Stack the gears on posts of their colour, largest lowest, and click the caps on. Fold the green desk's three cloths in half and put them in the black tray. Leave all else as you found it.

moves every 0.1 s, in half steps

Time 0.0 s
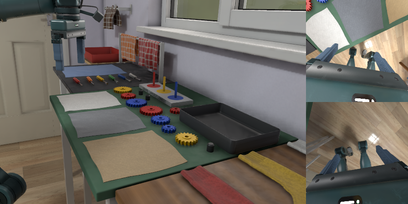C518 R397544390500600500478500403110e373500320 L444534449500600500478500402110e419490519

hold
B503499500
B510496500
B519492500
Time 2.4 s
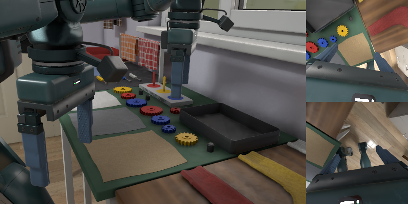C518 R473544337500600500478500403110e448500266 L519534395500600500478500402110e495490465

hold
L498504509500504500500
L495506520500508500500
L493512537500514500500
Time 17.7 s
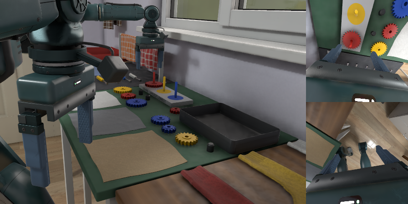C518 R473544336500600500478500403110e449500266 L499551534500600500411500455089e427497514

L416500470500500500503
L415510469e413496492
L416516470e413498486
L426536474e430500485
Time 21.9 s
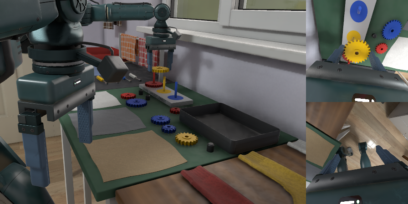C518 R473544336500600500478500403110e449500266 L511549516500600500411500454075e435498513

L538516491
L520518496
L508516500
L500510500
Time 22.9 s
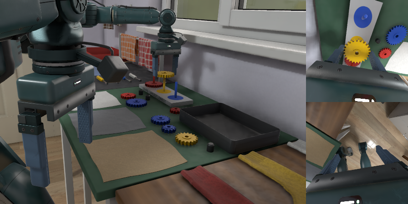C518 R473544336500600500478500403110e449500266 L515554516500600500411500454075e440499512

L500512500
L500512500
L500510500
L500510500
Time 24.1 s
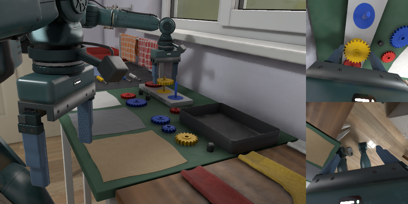C518 R473544336500600500478500403110e449500266 L515561516500600500411500454075e440499512

L499512499
L497510500
L500510500
L500512500
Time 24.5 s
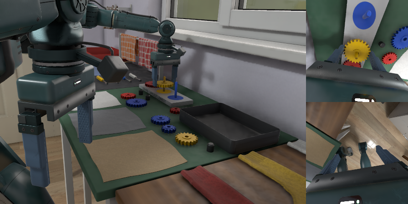C518 R473544336500600500478500403110e449500266 L515564516500600500411500454075e441499512

L500512500
L500510500
L501510499
L501512499
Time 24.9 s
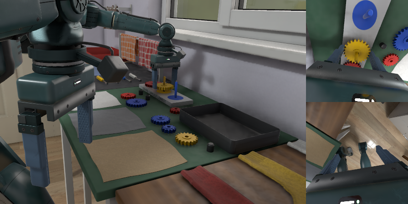C518 R473544336500600500478500403110e449500266 L515566515500600500411500454075e441499512

L500512500
L500512500
L500512500
L500510500
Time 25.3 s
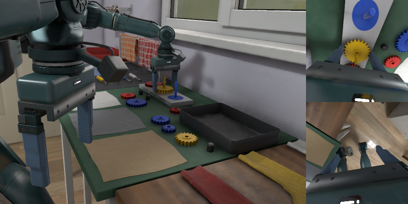C518 R473544336500600500478500403110e449500266 L515569515500600500411500454075e442499512

L500510500
L500508500
L500500500
hold
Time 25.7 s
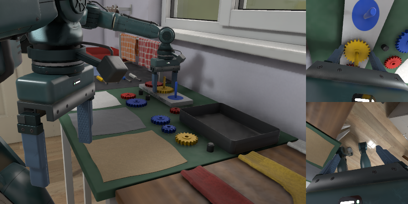C518 R473544336500600500478500403110e449500266 L515569515500600500411500454075e442499512

hold
hold
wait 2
L500500500500500500514
hold
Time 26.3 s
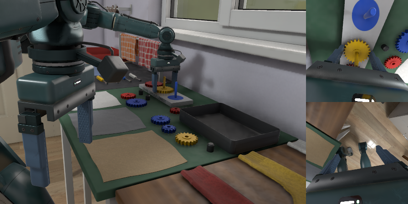C518 R473544336500600500478500403110e449500266 L515569515500600500411500454080e442499512

hold
hold
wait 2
L500492500
L500482500
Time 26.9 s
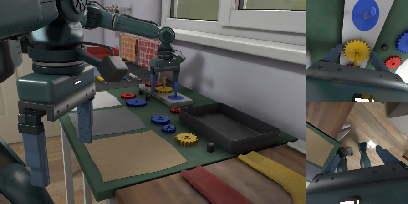C518 R473544336500600500478500403110e449500266 L515569515500600500411500454089e441499512

L500470500
L500458500
L500444500
L497436497
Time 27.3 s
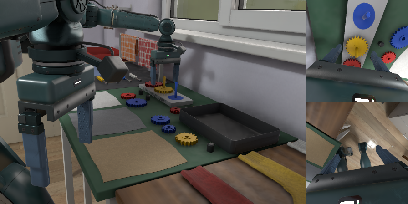C518 R473544336500600500478500403110e449500266 L515560515500600500411500454089e440499512

L484438482
L469452466
L456476450
L447496439
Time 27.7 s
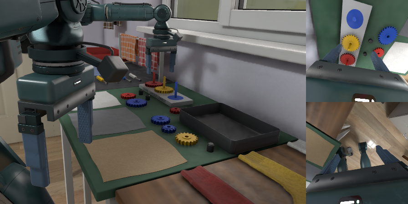C518 R473544336500600500478500403110e449500266 L509550509501600501411501454089e434497513

L443506435499502501500
L443506435
L443510435e458498502
L444518436497500500500
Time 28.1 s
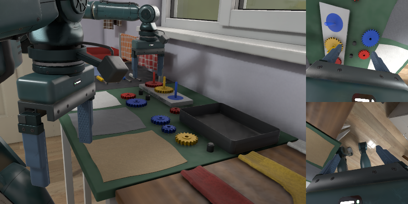C518 R473544336500600500478500403110e449500266 L497551495500600501411501455089e424495514

L456538447
L467560462
L480570477
L492568490
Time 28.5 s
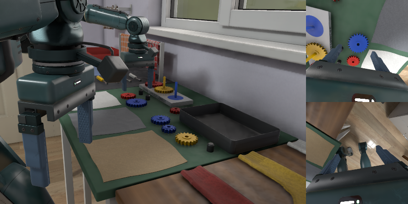C518 R473544336500600500478500403110e449500266 L489562486500600500411500454089e421494514

L500558497
L500546500
L500532500
L500520500
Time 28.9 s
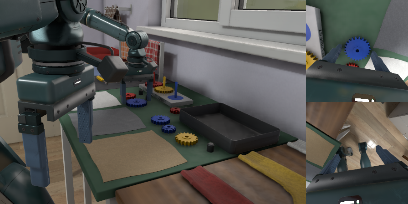C518 R473544336500600500478500403110e449500266 L489572486500600500411500455089e424494514

hold
L500502500
hold
hold
L500500500500500500475
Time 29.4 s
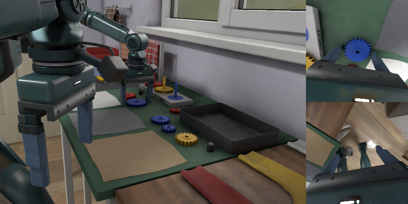C518 R473544336500600500478500403110e449500266 L489574486500600500411500455089e424494514

hold
hold
hold
hold
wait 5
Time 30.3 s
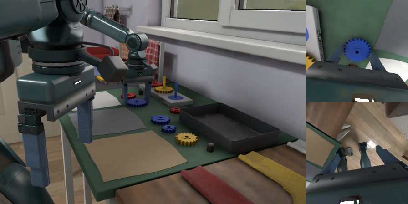C518 R473544336500600500478500403110e449500266 L489574486500600500411500455075e424494514

L500492500
L500482500
L500466500
L500454500
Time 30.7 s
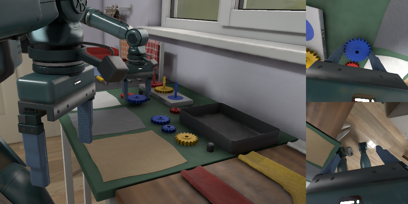C518 R473544337500600500478500403110e449500266 L490570486501600500411500455075e423493514

L500438500
L504428501e486506501
L519424506
L537430512
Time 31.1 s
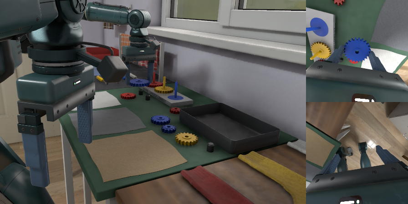C518 R473544336500600500478500403110e449500266 L491555486501600500411501455075e421494514

L560456517
L580480521501500501500
L590496525
L589500527
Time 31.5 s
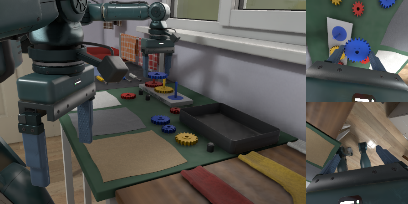C518 R473544336500600500478500403110e449500266 L509549491499600499411499455075e435497513

L583502524
L575504522
L557512517
L540518512
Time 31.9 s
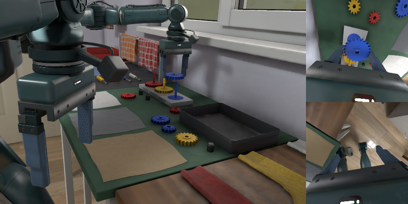C518 R473544336500600500478500403110e449500266 L523551495499600499411499455075e449500509

L522518509
L510516504
L501510501
hold
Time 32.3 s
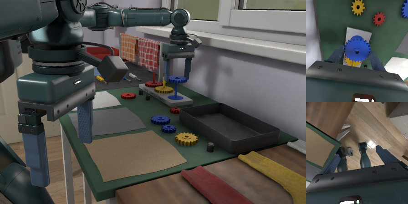C518 R473544336500600500478500403110e449500266 L525553496500600500411500455075e452501509

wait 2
L500502500
L500508500
L500512500
L500512500
